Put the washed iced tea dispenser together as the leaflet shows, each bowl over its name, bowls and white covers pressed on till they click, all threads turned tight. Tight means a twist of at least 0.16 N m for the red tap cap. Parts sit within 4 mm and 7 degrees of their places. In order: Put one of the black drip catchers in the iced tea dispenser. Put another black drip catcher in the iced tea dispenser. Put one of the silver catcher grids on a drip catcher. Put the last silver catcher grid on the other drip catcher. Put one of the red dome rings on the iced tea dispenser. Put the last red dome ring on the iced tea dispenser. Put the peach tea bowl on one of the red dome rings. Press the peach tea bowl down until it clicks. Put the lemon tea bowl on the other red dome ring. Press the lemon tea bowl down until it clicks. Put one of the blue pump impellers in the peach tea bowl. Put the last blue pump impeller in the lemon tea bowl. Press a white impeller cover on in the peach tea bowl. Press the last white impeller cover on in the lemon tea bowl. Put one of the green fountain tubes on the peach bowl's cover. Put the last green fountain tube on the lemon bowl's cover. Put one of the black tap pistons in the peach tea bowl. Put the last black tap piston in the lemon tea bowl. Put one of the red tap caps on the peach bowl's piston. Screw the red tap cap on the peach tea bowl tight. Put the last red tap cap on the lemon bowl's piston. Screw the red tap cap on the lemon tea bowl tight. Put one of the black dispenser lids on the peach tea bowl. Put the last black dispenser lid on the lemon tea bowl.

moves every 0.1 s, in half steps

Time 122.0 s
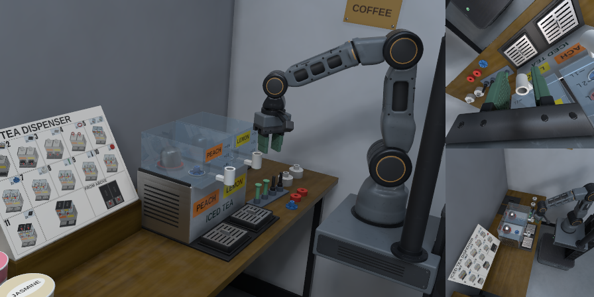C519 R546614580499600500412499452036e621532562

R577570561502514499500
R567568574502514499500
R559566583500514500500
R552566590499514498500
R547566594502514499500
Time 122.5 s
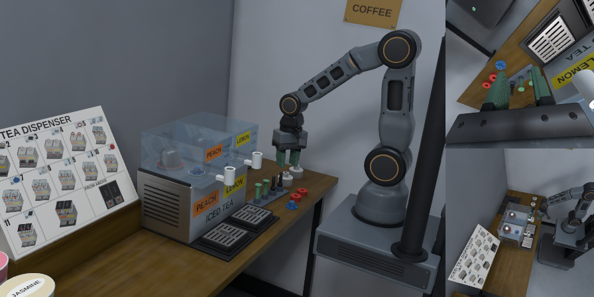C519 R563632601499600499407499464036e621532564

R546568592502514499500
R543572589502512499500
R538582583502512499500
R533590574502510499500
R526592556502508499500
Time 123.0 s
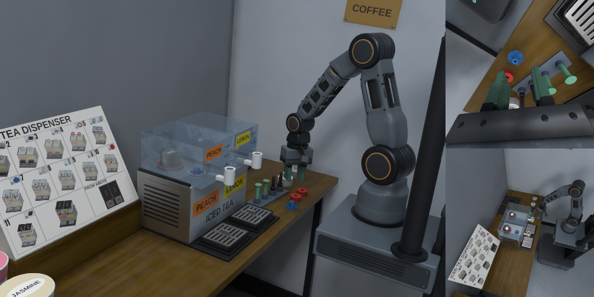C519 R573654622500600499403499474036e608536580

R517590538503506500500
R508574522503506500500
R502552512
R498526504
hold
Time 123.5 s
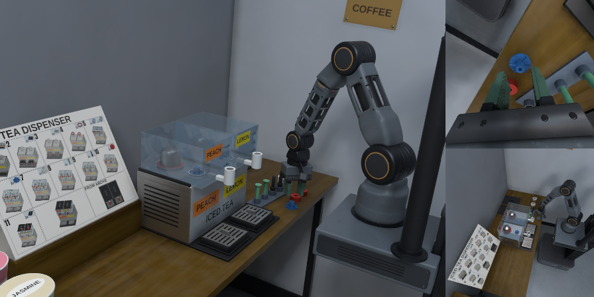C519 R575668626500600500403500478036e600544594

R500500500
hold
R500504500
R500522500
R500542500
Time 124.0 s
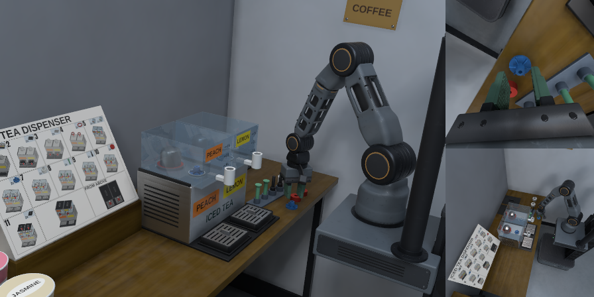C519 R575671626500600500403500478036e599545595

R500546500500502500500
R500534500
R500518500
hold
hold
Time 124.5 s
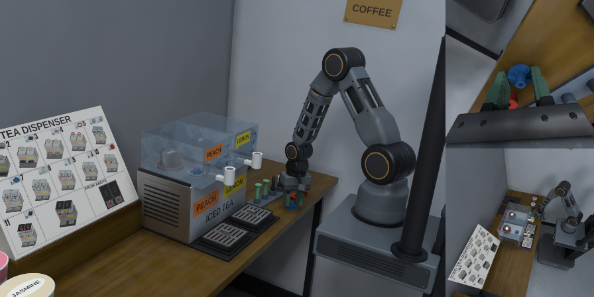C519 R575677626500600500402500478036e595550600

R500500500500500500464
hold
hold
hold
hold
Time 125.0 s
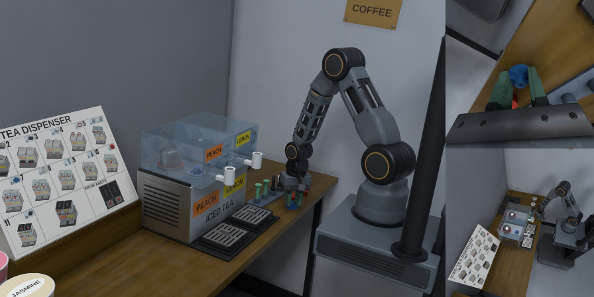C519 R575677626500600500402500478022e595550600

hold
hold
hold
hold
hold
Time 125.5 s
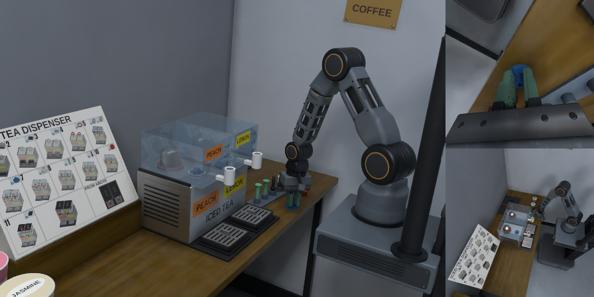C519 R575677626500600500402500478015e595550600

R500480500
R500458500500498500500
R496428495500496500500
R491406489500494500500
R483390480500490500500
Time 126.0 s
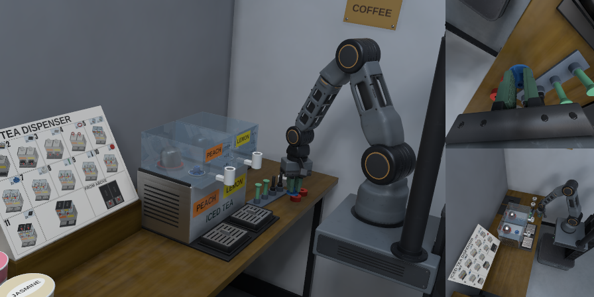C519 R574660624499600500403500475015e602542590

R476388471499488498500
R465390461499488498500
R457394452499486498500
R451402445500484500500
R446408438498484501500
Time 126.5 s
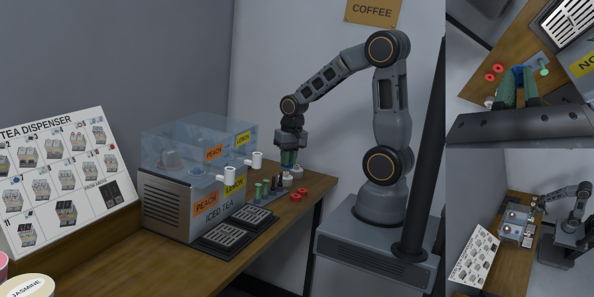C519 R565635614500600501407500464015e615533570

R443410435497484500500
R442412437497482500500
R439412439497482500500
R435410445498482501500
R430408454500482500500
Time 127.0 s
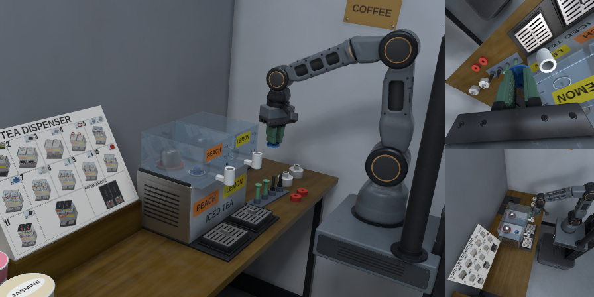C519 R548609597500600501414500449015e621532563

R425408469500484500500
R418412493497484500500
R415418514497484500500
R418434533500486500500
R425456542500488500500
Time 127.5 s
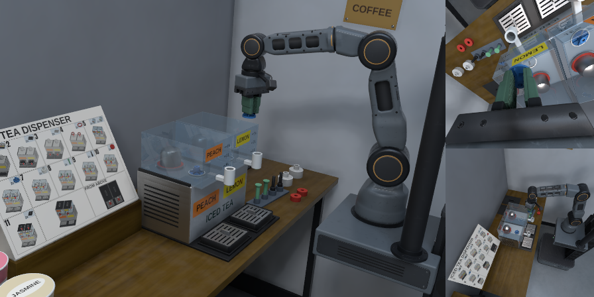C519 R528588599500600500422500437015e608534567

R438492541500492500500
R449528535500494500500
R461568525501492502500
R474596516501492502500
R489608509
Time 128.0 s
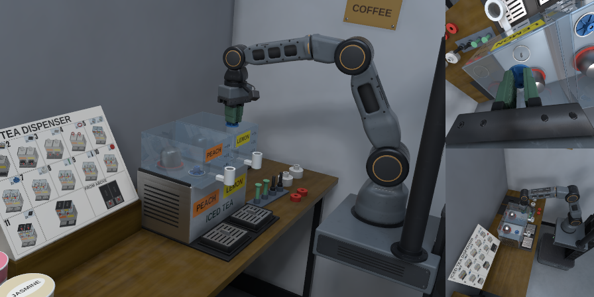C519 R517602606500600500426501432015e595539573

R495600504
R500578500
R502552499
R502526499
hold
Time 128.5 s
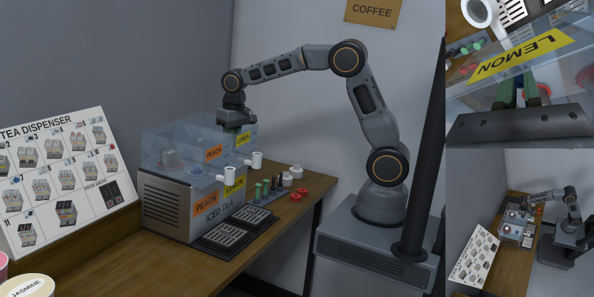C519 R517617606500600500426500432015e591541575

hold
hold
R491512511498500501500
R483526520
R486532517
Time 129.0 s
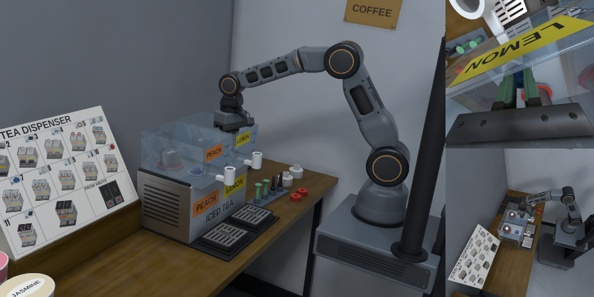C519 R515620608500600500426500432015e589543576

R494528508
R498526501
R498528501
R500526500
R500520500
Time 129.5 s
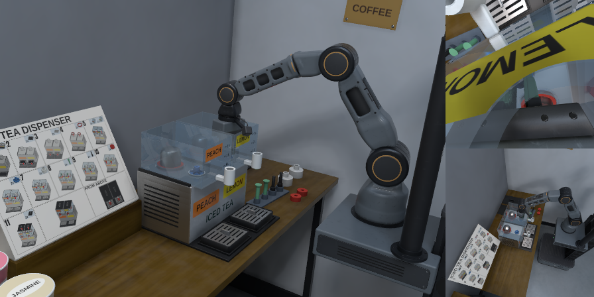C519 R514627609500600500426500432015e586545578

R500512500
hold
hold
R500502500500500500511
hold
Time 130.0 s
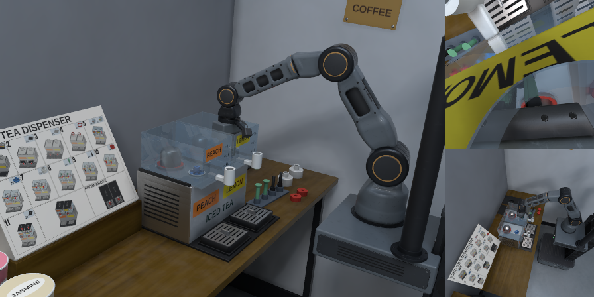C519 R514628609500600500426500432015e585545578

hold
hold
R500500500
hold
R500490500
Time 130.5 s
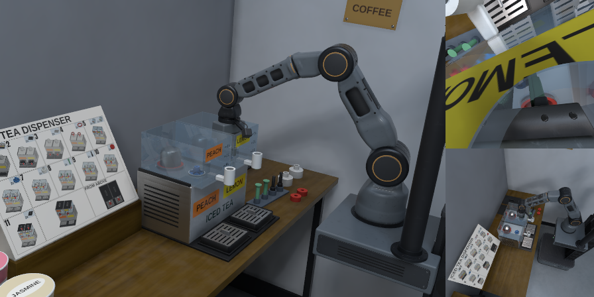C519 R514628609500600500426500432026e585545578

R500472500
R500444500500500500518
R500414500
R501392502
R503382503500502500500
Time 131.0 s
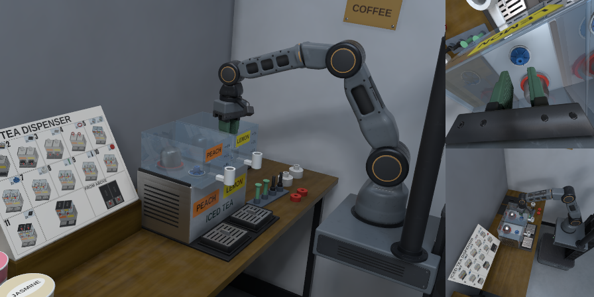C519 R514608609499600500426500432028e590542576

R508386509499506498500
R516400523499510498500
R529426538500514500500
R542456553500516500500
R555492566499520498500
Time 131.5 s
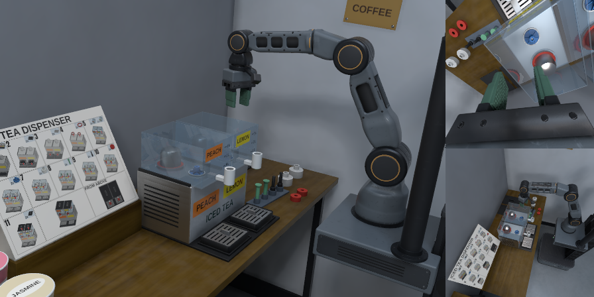C519 R520589616499600500420499440044e595540577

R564524579499524498500
R569546586500528500500
R569556586502530499500
R569560583502532499500
R569562583502534499500
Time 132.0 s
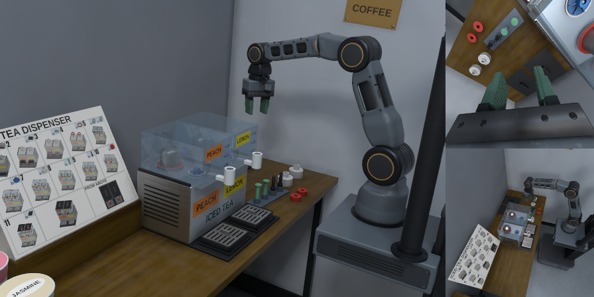C519 R538600638500600499407500462044e601539583

R569560583500536500500
R567560583500536500500
R567560583502538499500
R568560584502538499500
R569560583502538499500
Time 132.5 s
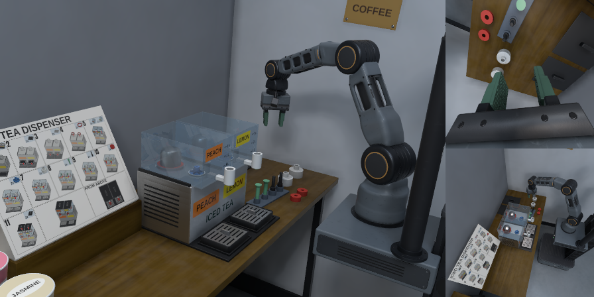C519 R558617662500600499400500499044e602543594

R568560584502536499500
R568560584502536499500
R568562584500534500500
R567562583501534502500
R565564581502532499500
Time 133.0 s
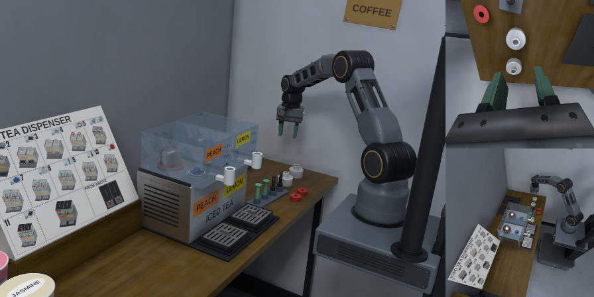C519 R576633684499600499405500530044e605552609

R563570578502530499500
R559580573502528499500
R549588561502524499500
R536590546500520500500
R522580529501514502500
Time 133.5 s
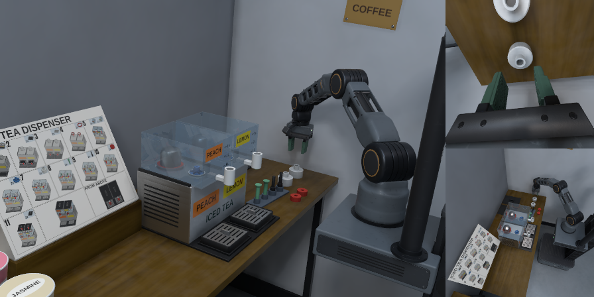C519 R589655699500600498414501551044e608569625

R510562515503510500500
R502538506
R498516501
R497502500500500500500
hold
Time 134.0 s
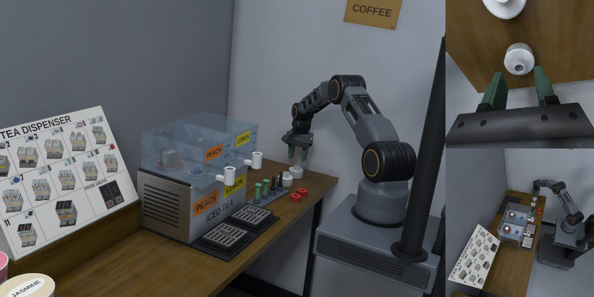C519 R589662701500600500415500553044e608574628

R500500500
R500514500
R502536499
R500548500
R500544500
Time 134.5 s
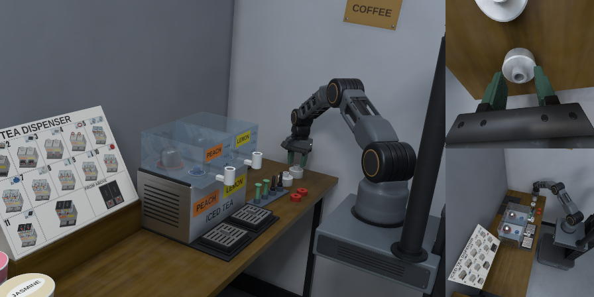C519 R589669701500600499415500553044e608577629

R500528500
R500512500
hold
hold
R500500500500500500460
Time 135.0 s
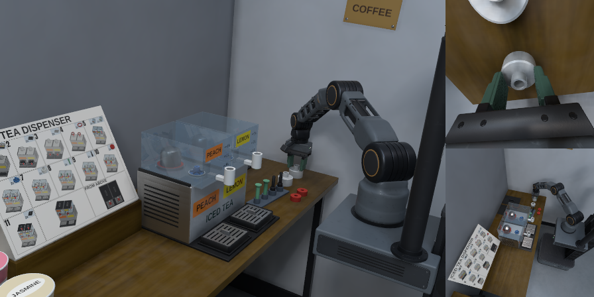C519 R589671701500600499415500553044e608579630

R500500500500500500460
R500500500500500500460
R500500500500500500461
hold
hold
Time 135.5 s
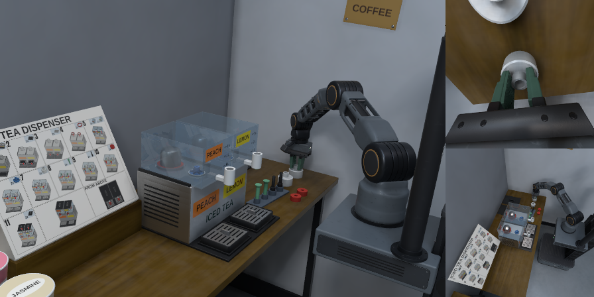C519 R589672701500600499415500553022e608579630

hold
hold
hold
hold
R500482497
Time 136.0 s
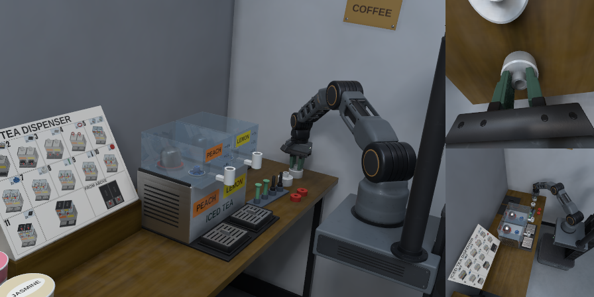C519 R589671701500600499415500553022e608579630

R495460491
R481434474503504500500
R466420453500508500500
R456410438500510500500
R451408429500514500500
